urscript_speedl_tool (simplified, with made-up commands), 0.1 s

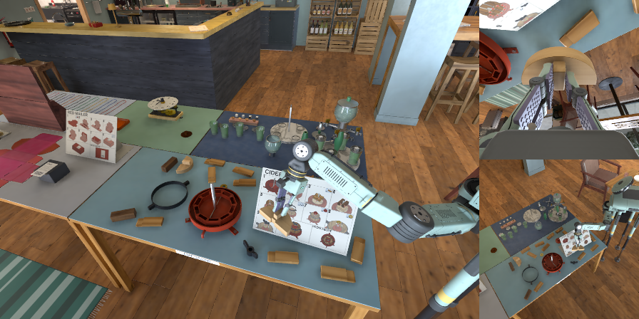R 127 724 617, -30 93 -24, 63 0 -78, 17. Base. Camera 952, -2 62 79, 100 4 0

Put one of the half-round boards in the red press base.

speedl(in_tool([0.000, 0.000, 0.000, 0.00, 0.00, 0.00]), a=5)
rq_move(254)
set_base([-0.091, 0.118, -0.16])
